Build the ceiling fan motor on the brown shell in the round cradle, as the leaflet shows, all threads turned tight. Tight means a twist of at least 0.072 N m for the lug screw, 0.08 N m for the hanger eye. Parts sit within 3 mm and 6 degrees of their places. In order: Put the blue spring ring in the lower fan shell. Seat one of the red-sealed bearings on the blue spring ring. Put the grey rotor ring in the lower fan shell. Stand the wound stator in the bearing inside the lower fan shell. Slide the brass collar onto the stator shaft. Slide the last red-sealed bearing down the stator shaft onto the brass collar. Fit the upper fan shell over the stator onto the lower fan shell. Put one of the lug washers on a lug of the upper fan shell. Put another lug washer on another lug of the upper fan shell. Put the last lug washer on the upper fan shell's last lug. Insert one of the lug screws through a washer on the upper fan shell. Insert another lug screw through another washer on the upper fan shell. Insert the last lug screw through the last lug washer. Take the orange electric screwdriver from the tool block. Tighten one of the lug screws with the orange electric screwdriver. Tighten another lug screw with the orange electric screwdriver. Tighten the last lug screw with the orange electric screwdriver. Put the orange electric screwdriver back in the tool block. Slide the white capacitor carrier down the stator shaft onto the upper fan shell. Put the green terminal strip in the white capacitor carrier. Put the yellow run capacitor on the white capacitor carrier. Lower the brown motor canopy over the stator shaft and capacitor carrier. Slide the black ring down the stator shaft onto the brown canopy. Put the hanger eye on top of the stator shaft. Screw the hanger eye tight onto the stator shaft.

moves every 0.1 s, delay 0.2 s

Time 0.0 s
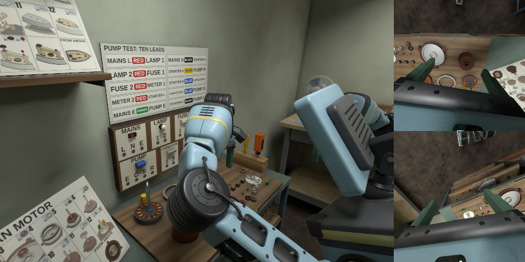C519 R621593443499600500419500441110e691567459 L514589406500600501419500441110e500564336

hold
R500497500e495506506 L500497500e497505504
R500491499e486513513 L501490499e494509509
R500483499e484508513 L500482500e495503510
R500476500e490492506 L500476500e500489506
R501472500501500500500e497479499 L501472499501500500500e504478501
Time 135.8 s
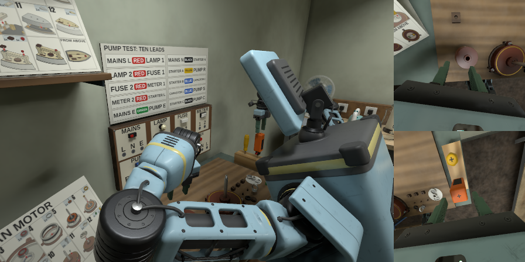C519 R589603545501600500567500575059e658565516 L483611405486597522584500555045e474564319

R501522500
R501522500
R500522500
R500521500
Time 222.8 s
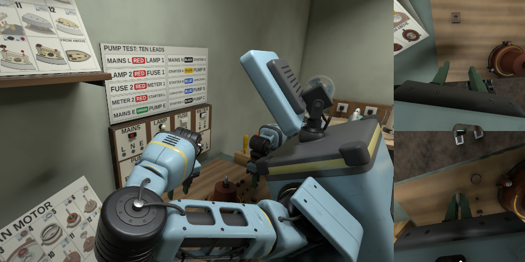C519 R569642475500600500435500424008e631582522 L484611405486597522584500555046e474563319

R480450486499471499500e471474494
R469457478499470500500e459475489
R461467472500469500500
R457473469500469500500
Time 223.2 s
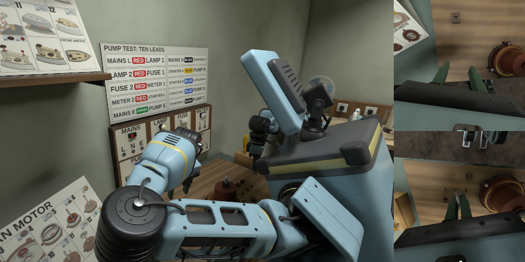C519 R563619470500600500469500405008e619570519 L484611405486596522584500555046e474563319

R454477467500470500500
R455482467500472501500e449488473
R457485468500476501500
R462489472500482501500
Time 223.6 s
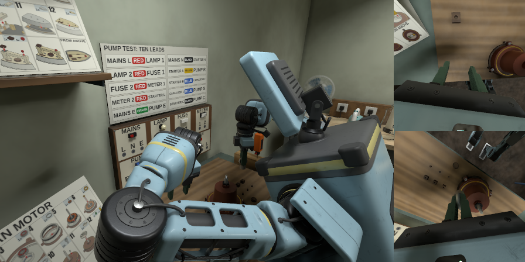C519 R545608457501600500515500401008e596565509 L484611405486597522584500555046e474563319

R474500481499490501500
R486508491500495501500
R495510498
R499507500500500500500
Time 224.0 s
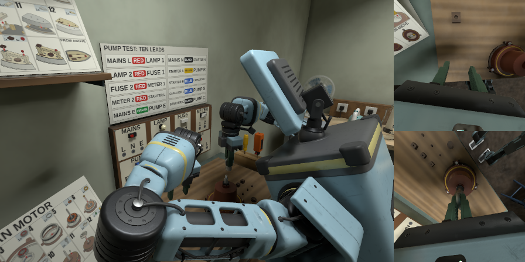C519 R531605446500600500537500407008e584564501 L483611405486597522584500555046e474563319

hold
hold
hold
hold
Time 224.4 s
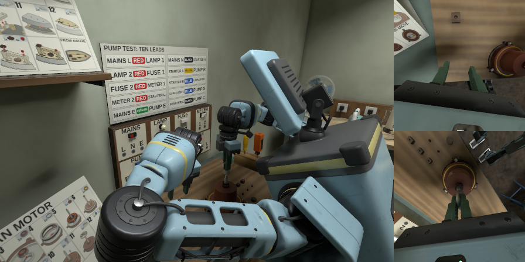C519 R530608446500600500538500407008e583565501 L484611405486597522584500555046e474563319

R501501500
R501503501
R500504501
R500504501
R500504500
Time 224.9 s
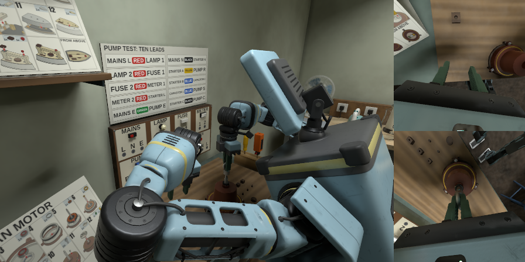C519 R530609446500600500538500407008e583566501 L484611405486597522584500555046e474563319

R500504500
R500504500
R501504500
R501504500
